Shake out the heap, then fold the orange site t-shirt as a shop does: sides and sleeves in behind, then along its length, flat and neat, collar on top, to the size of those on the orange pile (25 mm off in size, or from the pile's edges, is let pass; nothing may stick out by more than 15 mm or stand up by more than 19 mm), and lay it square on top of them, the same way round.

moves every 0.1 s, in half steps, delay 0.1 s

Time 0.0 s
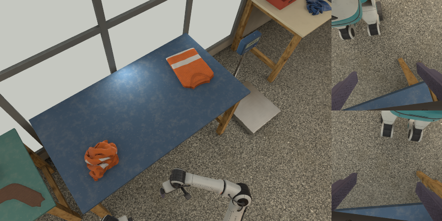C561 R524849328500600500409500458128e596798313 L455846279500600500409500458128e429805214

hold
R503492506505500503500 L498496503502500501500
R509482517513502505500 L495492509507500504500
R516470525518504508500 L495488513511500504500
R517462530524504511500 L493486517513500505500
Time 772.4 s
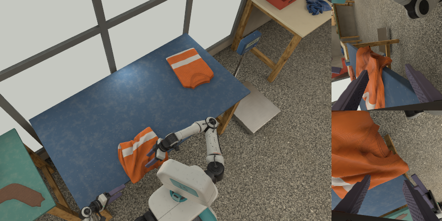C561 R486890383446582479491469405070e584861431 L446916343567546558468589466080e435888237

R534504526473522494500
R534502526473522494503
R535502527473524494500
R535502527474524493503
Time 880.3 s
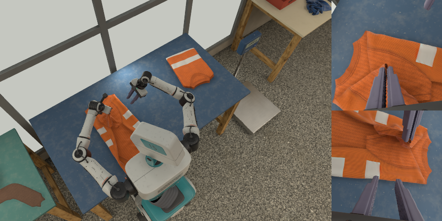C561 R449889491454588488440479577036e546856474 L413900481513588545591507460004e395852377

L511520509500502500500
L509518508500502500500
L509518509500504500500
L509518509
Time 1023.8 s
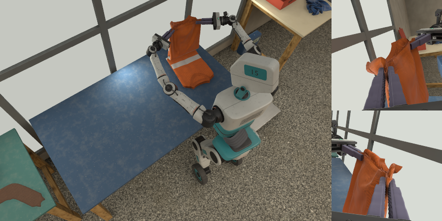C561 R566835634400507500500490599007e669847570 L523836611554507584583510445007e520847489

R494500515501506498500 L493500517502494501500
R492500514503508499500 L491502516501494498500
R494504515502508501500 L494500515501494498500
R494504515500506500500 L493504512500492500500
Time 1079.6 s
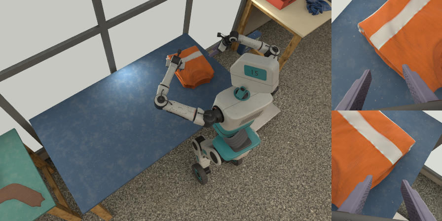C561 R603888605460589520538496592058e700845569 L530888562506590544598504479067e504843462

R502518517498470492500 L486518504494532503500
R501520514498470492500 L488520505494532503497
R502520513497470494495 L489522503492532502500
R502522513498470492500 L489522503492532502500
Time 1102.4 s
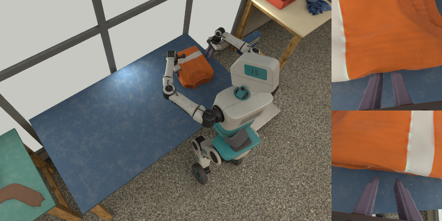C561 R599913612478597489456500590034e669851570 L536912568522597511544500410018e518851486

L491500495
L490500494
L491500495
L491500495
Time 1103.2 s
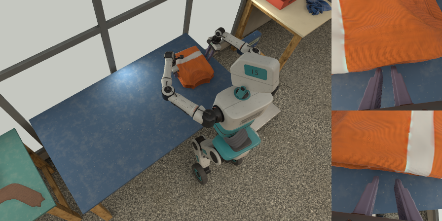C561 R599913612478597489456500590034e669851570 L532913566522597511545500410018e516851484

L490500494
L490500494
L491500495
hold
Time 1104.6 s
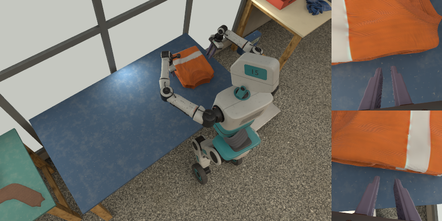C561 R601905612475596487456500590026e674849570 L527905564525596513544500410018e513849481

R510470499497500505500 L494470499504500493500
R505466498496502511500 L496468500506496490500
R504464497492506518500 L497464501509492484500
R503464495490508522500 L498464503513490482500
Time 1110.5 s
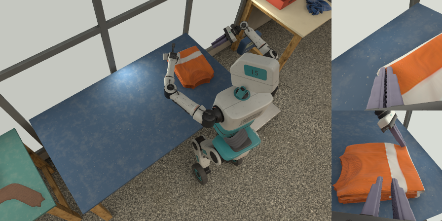C561 R603873609423560480475500597019e702855569 L521905609495574567600500507002e520853489

L502510501
L502512501
L500512500
L500510500
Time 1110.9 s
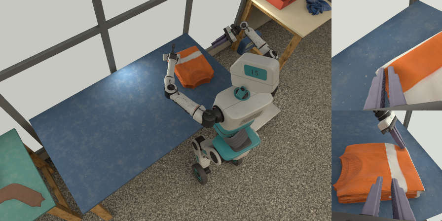C561 R603873609423560480475500597019e702855569 L521907609496575566600500506007e520854489

L500510500
L502512501
L501510503
hold
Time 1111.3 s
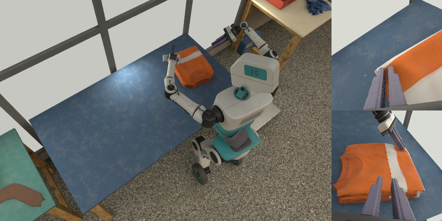C561 R603873609423560480475500597019e702855569 L521909609496574567600500507007e521855489

L500506500
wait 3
L500504500
L500500500
L500494500
L501488498
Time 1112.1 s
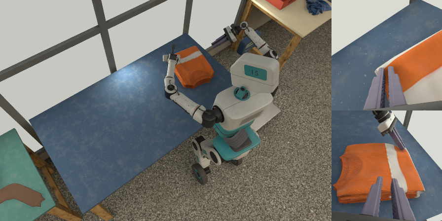C561 R603873609423560480475500597019e702855569 L522908609496575567600500507007e520854489

L499484497
L499480497
L499478497
L499478497
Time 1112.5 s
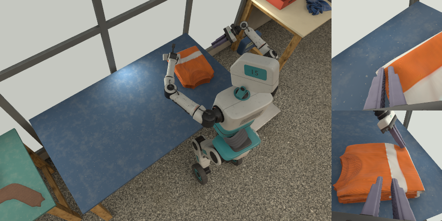C561 R603873609423560480475500597019e702855569 L521904608496575567600500506007e520852488

L499478497
L501480498
L500482500
L500484500
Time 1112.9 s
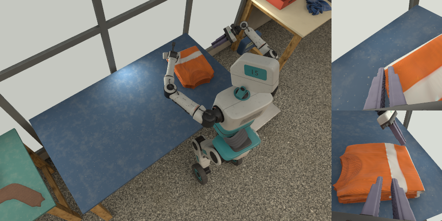C561 R603873609423560480475500597019e702855569 L521900608496575567600500507007e519850488

L499488497
L501492498
hold
hold
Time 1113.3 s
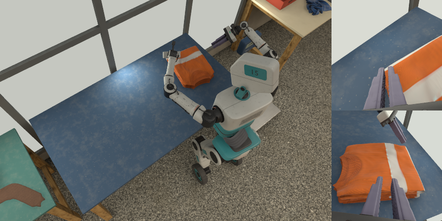C561 R603873609423560480475500597019e702855569 L521898608496575566600500507007e519850488

hold
L503502490e490494490
L506504481e484494480
L507502474e481496476
L512504470e479500472
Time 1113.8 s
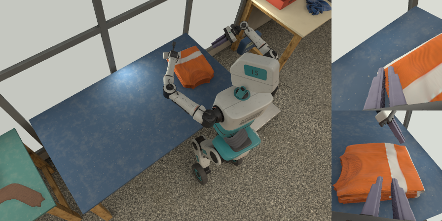C561 R603873609423560480475500597019e702855569 L522899605496574567600500507007e516849484

L513504468500502500500e480496470
L512504470
L512504475
L510504478
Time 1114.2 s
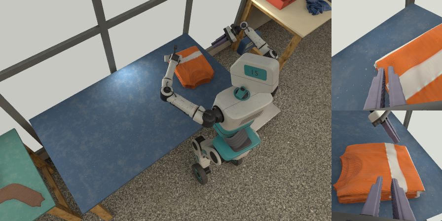C561 R603873609423560480475500597019e702855569 L525899598496574567600500506007e512848479

L505502487
hold
hold
hold
L500504500
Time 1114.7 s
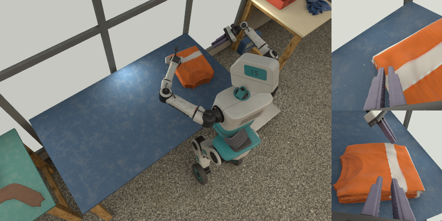C561 R603873609423560480475500597019e702855569 L526900596496574567600500506007e512848478

L500510500
L500512500
L500512500
L502512501
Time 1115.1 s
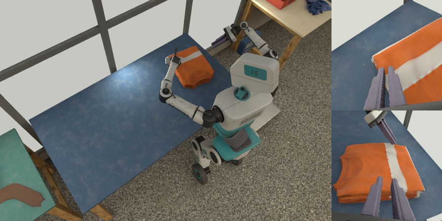C561 R603873609423560480475500597019e702855569 L526901596496574567600500506007e512849478

L502512501
L502510501
L500510500
L500512500
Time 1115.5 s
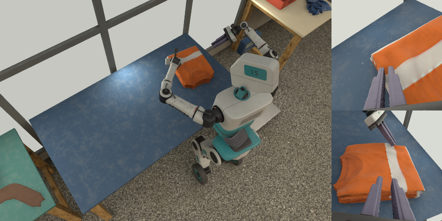C561 R603873609423560480475500597019e702855569 L526904596496574567600500506007e512850478

L500512500500498500500
L502512501
L502510501
L502512501
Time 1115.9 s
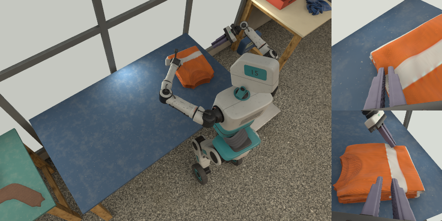C561 R603873609423560480475500597019e702855569 L526906596496574567600500506007e512851478

L502512501
L502512501
L499510502
hold
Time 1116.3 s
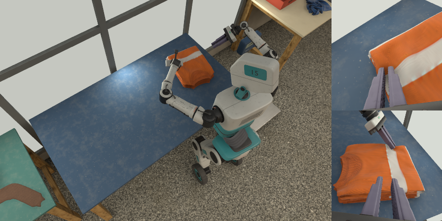C561 R603873609423560480475500597019e702855569 L527909596496574567600500507007e512852479

L500504500
hold
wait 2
L500494500
L498486499
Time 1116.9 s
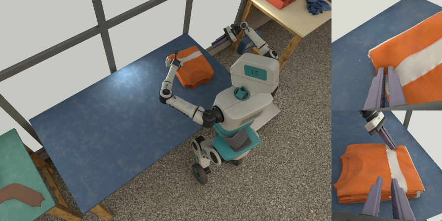C561 R603873609423560480475500597019e702855569 L527908596496574567600500507007e512852478

L499478497
L502474497
L502474497
L500476496
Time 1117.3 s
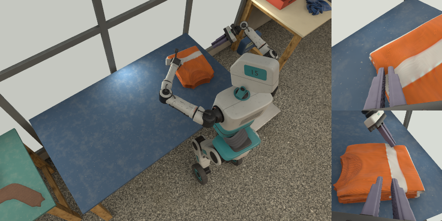C561 R603873609423560480475500597019e702855569 L527903596496574567600500506007e512850478

L502480492
L504486489
L505490482
L507492474
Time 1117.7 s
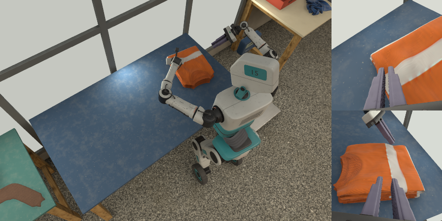C561 R603873609423560480475500597019e702855569 L528900593495574567600500506007e510848476

L510494469
L512496470
L511498476
L507500483
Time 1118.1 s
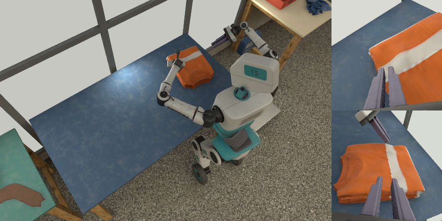C561 R603873609423560480475500597019e702855569 L530899587495574567600500507007e508848471

L505502487
L504502489
L504504493
L503506495
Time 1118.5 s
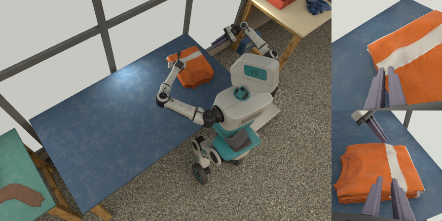C561 R603873609423560480475500597019e702855569 L531899584495574567600500507007e507848469

L502506497
L501504498
hold
hold
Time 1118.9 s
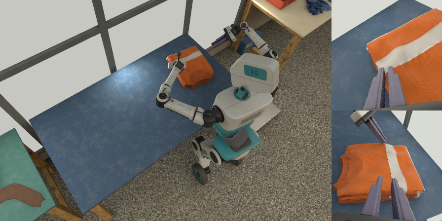C561 R603873609423560480475500597019e702855569 L531900584496574567600500506007e507848469

hold
L500504500
L502508501
L502510501
L502510501e498500499
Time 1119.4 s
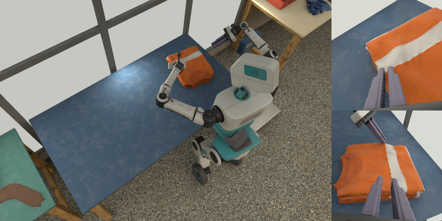C561 R603873609423560480475500597019e702855569 L531902584496574567600500506007e507849469

L500510500e500498500
L500510500
R500500500 L502510501
L502510501
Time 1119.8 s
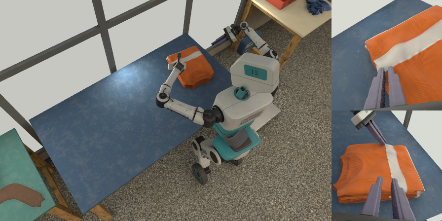C561 R603873609423560480475500597019e702855569 L532904584496574567600500507007e507849469

L502510501
L502510501
L502512501
L501512498
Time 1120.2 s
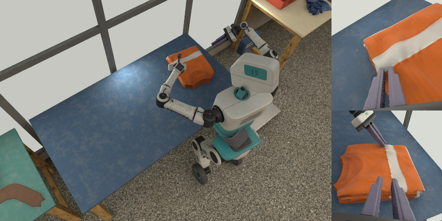C561 R603873609423560480475500597019e702855569 L532906584496574567600500506007e507850470

L501512498
L500512500
L502512501500502500500
L502510501
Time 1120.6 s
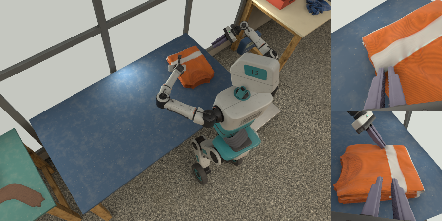C561 R603873609423560480475500597019e702855569 L532908584496574567600500506007e507852470

L500508500
L500506500
hold
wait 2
L500500500
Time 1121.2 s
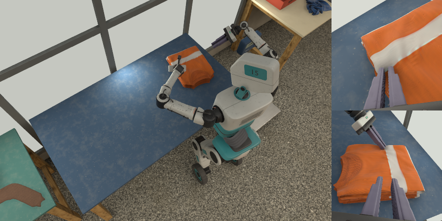C561 R603873609423560480475500597019e702855569 L532909584496574567600500506007e507852470

L501494498
L499488497
L499482497
L499478497
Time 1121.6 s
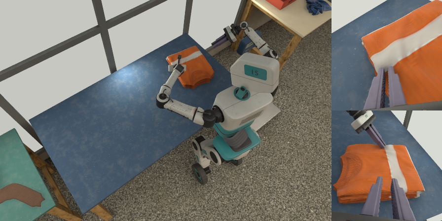C561 R603873609423560480475500597019e702855569 L532907584496574567600500506007e507851469

L499478497
L499480497498498499500
L499480497
L499480497
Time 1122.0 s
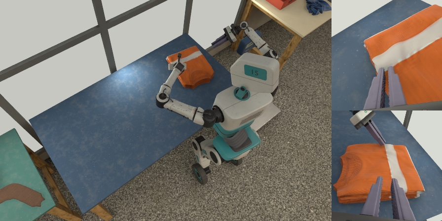C561 R603873609423560480475500597019e702855569 L532902583496575566600500507007e507849469

L499480497
L499484497
L501488498
L500494500
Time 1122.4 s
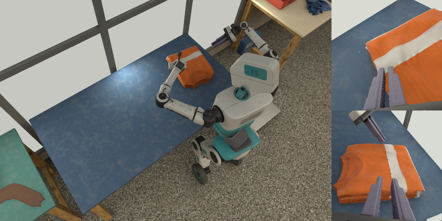C561 R603873609423560480475500597019e702855569 L532899583496575566600500507007e506847468

hold
hold
R488504509500506500500 L500498500
R477510517501512498497
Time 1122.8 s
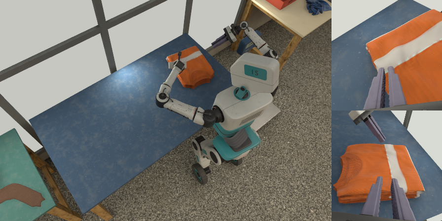C561 R602873610423560481477500597019e702855569 L532898583496575566600500506007e506847468

R472514521500518496500 L501498498
R470512525500520496500
R466516527500522496500 L502498497
R465518531500524496497 L503498495
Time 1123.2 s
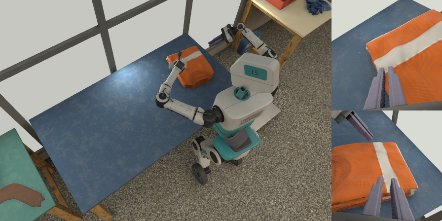C561 R595876615423563492491501600016e698855569 L532898582496575566600500507007e506847468

R465520531500526496500 L504498493
R465522531501528494500 L505500491e498492495
R465524531501528494500e479490504 L506500490
R466524532498528495497e477486503 L507500488
